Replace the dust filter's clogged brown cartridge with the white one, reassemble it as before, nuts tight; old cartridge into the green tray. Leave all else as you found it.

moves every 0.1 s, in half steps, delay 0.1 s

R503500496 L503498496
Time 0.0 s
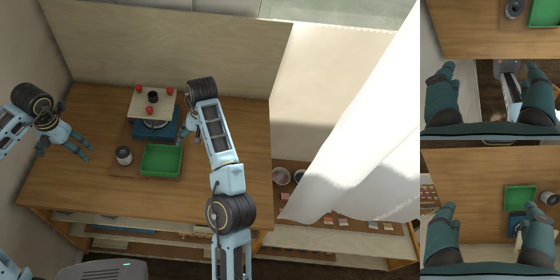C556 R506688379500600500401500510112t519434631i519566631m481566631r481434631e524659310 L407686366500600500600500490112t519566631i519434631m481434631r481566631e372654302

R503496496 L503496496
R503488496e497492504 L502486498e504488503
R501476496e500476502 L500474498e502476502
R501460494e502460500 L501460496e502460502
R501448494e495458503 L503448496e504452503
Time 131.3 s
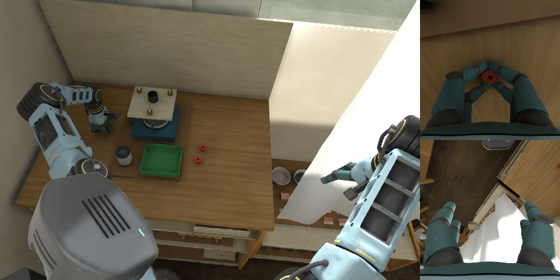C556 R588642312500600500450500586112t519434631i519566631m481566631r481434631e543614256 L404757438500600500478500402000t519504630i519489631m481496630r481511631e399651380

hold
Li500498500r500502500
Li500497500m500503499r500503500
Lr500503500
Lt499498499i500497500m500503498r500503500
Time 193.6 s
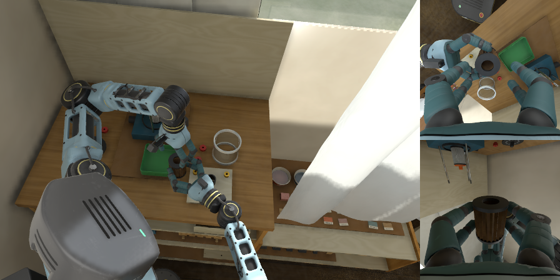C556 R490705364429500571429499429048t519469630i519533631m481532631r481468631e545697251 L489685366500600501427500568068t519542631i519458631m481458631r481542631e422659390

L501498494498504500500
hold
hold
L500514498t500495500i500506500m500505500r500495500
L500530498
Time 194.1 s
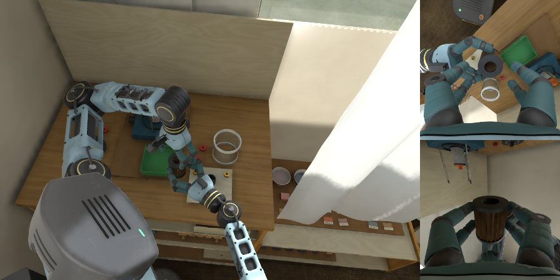C556 R490705364429500571429499429048t519469630i519533631m481532631r481468631e545697251 L489685365500600500429500571068t519542631i519458631m481458631r481542631e423660391

L498544498t500495500
L499548496t500495500i500505500m500505500r500495500
L499544496t500495500i500505500m500505500r500495500
L499536496t500495500i500505500m500505500r500495500
Lt500495500i500505500m500505500r500495500
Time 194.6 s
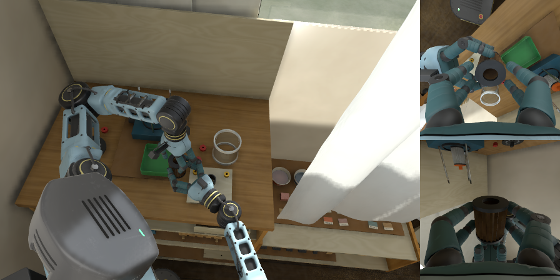C556 R490705364429500571429500429048t519469630i519533631m481532631r481468631e545697251 L489694365500600500429500571052t519534631i519466631m481465631r481534631e420660390

L498508498t500495500i500505500m500505500r500495500
Lt500495500i500505500m500505500r500495500
Lt500495500i500505500m500505500r500495500
Lt499500500i500505500m500501500r500498500
Lt500496499i500505499m500506499r500494499
Lt500490497i500514497m500516496r500485496
Lt500484495i500522493m500524492r500476492
Lt500484495i500523493m500524492r500476492
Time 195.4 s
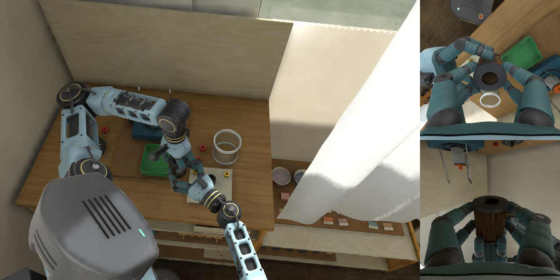C556 R490705364429500571429499429048t519469630i519533631m481532631r481468631e545697251 L489696365500600500429500571038t519527631i519473631m481472631r481527631e419659389

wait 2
Rt500516497i500474493m500474493r500526493
Rt500499500i500500501m500501500r500501500
Rt500498500i500502500m500502500r500498500
Rt500496500i500504500m500504500r500496500
Rt500490500i500510500m500509500r500490500
Rt500484500i500515500m500515500r500484500
R501498496t500488500i500510500m500511500r500488500
Rt500495500r500494500
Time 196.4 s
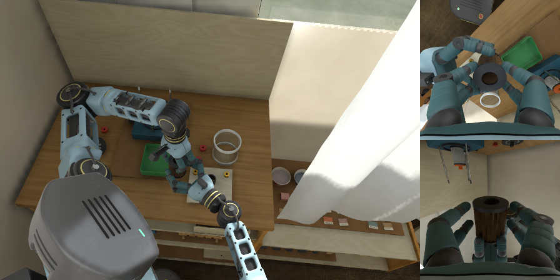C556 R490705364429500571429499429064t519460631i519541631m481540631r481460631e545697251 L489696365500600500429500571037t519526630i519473631m481472631r481527631e419659389

hold
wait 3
R503498490
R513498484
R525498469
R541498456
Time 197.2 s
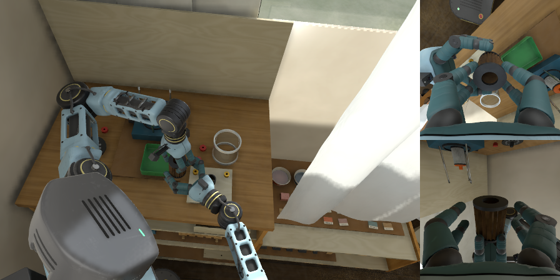C556 R490705363429500571429499429080t519452631i519548631m481548631r481452631e546697250 L489696365500600500429500571037t519526630i519473631m481472631r481527631e419659389

R555500442
R567500429
R572500424
R573500422
R565500431
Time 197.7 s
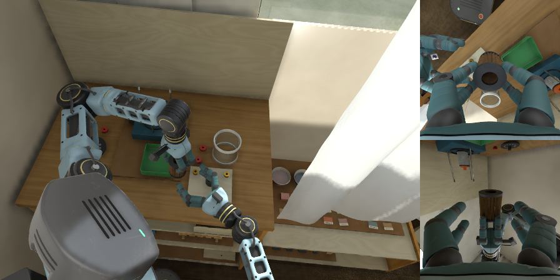C556 R502705352430500571429500430080t519452631i519548631m481548631r481452631e552696237 L489696365500600500429500571037t519526630i519473631m481472631r481527631e419659389

R551500445
R534498465
R517500480
Re505494497
hold
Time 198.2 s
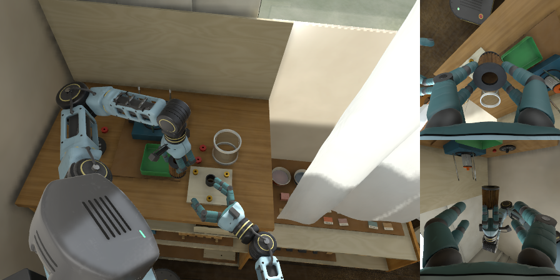C556 R512705342429500571429500429080t519452631i519548631m481548631r481452631e555695227 L489696365500600500429500571037t519526630i519473631m481472631r481527631e419659389

hold
hold
R504498484 L492508511500486500500
R512498474 L482520528500474500500
R520498461 L468538552500464500500
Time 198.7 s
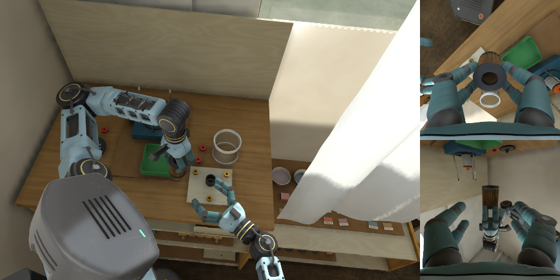C556 R513705341429500571429500429080t519452631i519548631m481548631r481452631e555694226 L489697366500600500428500569037t519526630i519473631m481472631r481527631e418659389

R523498453 L457550568502462500500
R526498447 L449560583502460500500e431438461
R531498444 L444566591502460500500t499486496i500523492r500478493e441444461
R533500442 L441568594502460500500e451454464
R533500442 L441570594502460500500e466466472
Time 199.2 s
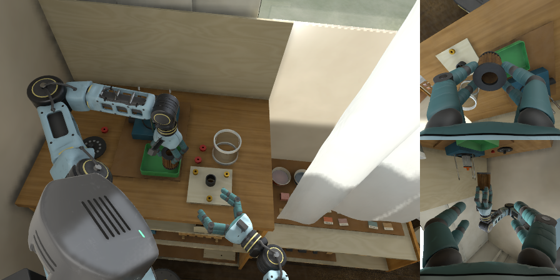C556 R518705332429500571429500429080t519452631i519548631m481548631r481452631e556693217 L480708380500600499412500547037t519526630i519473631m481472631r481527631e404647382

R531500444 L449574583502460500500e482480485
R529498446 L457578566502460500500e496496497
R525498453 L473570542502460500500
R520500461 L487558520502462500500
R514500474 L495536505502474500500
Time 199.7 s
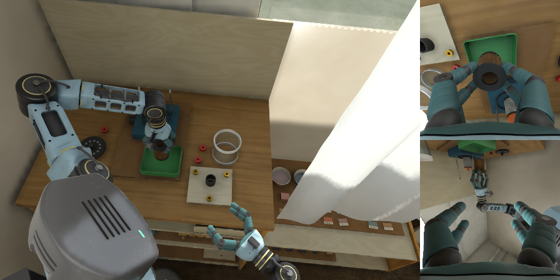C556 R524705322429500571429500429080t519452631i519548631m481548631r481452631e556690207 L471722396500600499403500522037t519527630i519473631m481472631r481527631e400643379

R506500485
hold
hold
hold
L498516498
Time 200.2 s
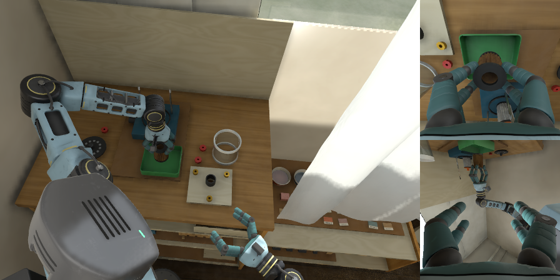C556 R526705318429500571429500429080t519452631i519548631m481548631r481452631e556690204 L470728398500600500400500508037t519527630i519473631m481472631r481527631e401644380

L500534498
L498552498500498500500
L500558498
L499552496
L499538496
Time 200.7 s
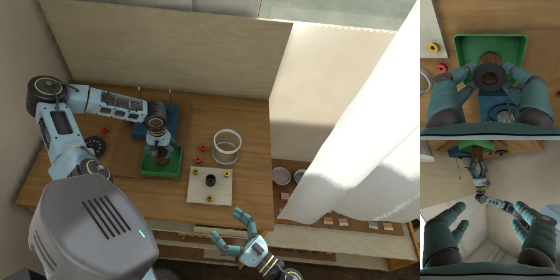C556 R526705318429500571429500429080t519452631i519548631m481548631r481452631e556690204 L470737398500600500400500507037t519527630i519473631m481472631r481527631e403647382

L498520498
hold
L498502498
hold
hold
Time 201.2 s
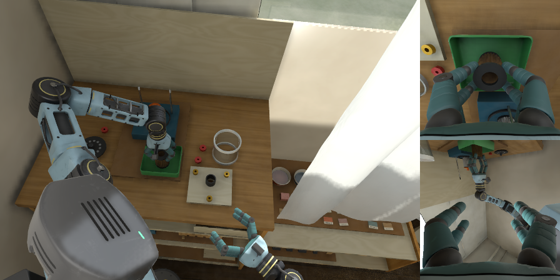C556 R526705317429500571429500429080t519452631i519548631m481548631r481452631e556690204 L470741398500600500400500507037t519527630i519473631m481472631r481527631e404649383

Lt500493499i500512497m500512497r500489497
Lt500499500i500499500m500499500r500499500
Lt500502500i500498500m500498500r500502500
L500502500t500504500i500496500m500496500r500504500
Lt500511500i500490500m500490500r500510500
Lt500524500i500475500m500477500r500525500
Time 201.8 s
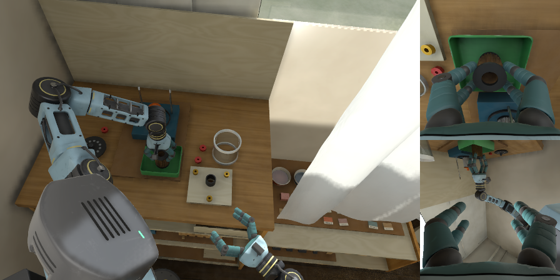C556 R526705318429500571429500429080t519452631i519548631m481548631r481452631e556690204 L470741398500600500400500507043t519529631i519470631m481469631r481530631e404649383

Lt500531500i500468500m500469500r500532500
R499498496 Lt500524501i500472500m500473500r500528500
Lt500515499r500516499
Li500493499
hold
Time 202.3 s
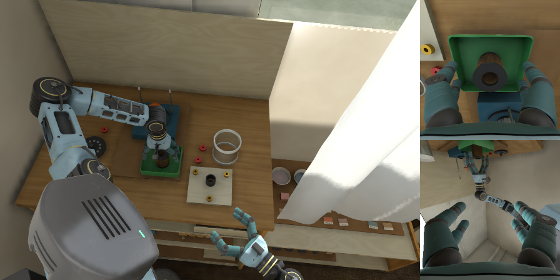C556 R526705318429500571429500429080t519452631i519548631m481548631r481452631e556690204 L470741398500600500400500507112t519564632i519436631m481436632r481564631e404649383

hold
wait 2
L498488498
L498472498500502500500
L498446498500506500500
L498420498500512500500
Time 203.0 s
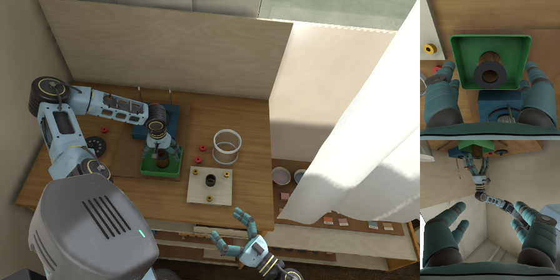C556 R526705318429500571429500429080t519452631i519548631m481548631r481452631e556690204 L470739398500600500400500508112t519566631i519434631m481434631r481565631e404648383

L508408499500518500500
L524410502500522500500
L549430508500522500500
L583458515500522500500
L610482521500522500500
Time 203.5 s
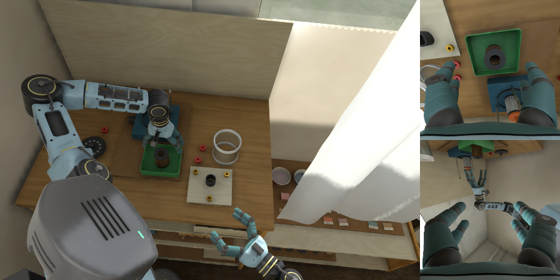C556 R526705317429500571429500429080t519452631i519548631m481548631r481452631e556690204 L475722399500600500402500521112t519566631i519434631m481434631r481565631e402645381

L628498524500522500500
L636504525500522500500
L638506523500522498500e635594527
L640506523502520498500e642574514
L640506523502522498500e647554502
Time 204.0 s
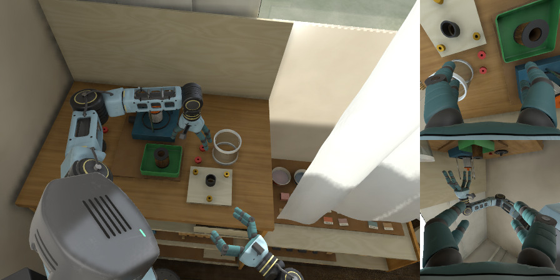C556 R527705318429500571429500429080t519452631i519548631m481548631r481452631e556690204 L502722405500600499407500536112t519566631i519434631m481434631r481565631e424666390

L636506523502522498500e647536492
L630508522502522498500
L610506519504522499500
L587504515504522499500
L557502511504518499500
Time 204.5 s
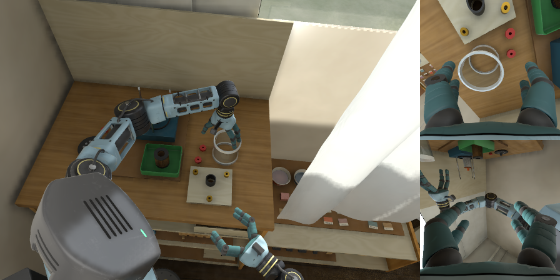C556 R527705318429500571429500429080t519452631i519548631m481548631r481452631e556689204 L529723410499600498414500551112t519566631i519434631m481434631r481565631e454674389

hold
L510500502
hold
hold
hold
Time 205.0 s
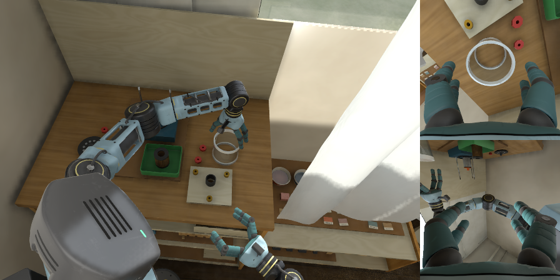C556 R526705317429500571429500429080t519452631i519548631m481548631r481452631e556689204 L534724411500600500417500556112t519566631i519434631m481434631r481565631e462674386

L498514500
L498532500
L498550500
L498556500
L498552500
